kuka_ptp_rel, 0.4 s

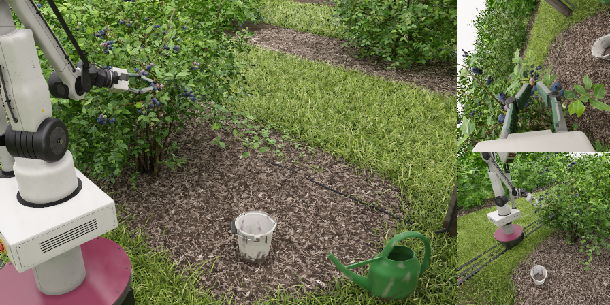R joints -36 -2 148 -63 46 -50, 510 150 804, 94 -11 -33, -34 -47 -81, 15. Torso joints 15. Camera -302 -1198 1335, 59 65 -47, 74 -67 0

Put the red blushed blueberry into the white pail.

PTP_REL {A1 2.64, A2 3.58, A3 1.61, A4 1.28, A5 -2.33, A6 -1.78}
